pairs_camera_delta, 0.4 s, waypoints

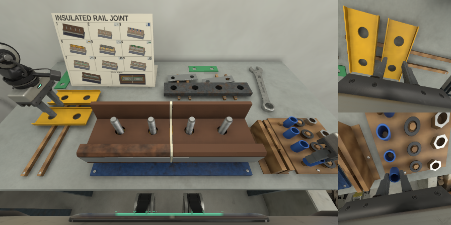R 437 136 380, 0 61 79, 100 -1 0, 27. L -424 -17 484, -1 60 80, 0 80 -60, 40. Base. Head 0 53. Camera 443, 0 -61 -80

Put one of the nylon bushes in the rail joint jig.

R: position x=-93 y=-100 z=-68 rotation rx=+0.1 ry=-0.3 rz=+0.2 grip=-27 | L: position x=+0 y=+0 z=+0 | base forward=+0 left=+0 turn_left=+0.0
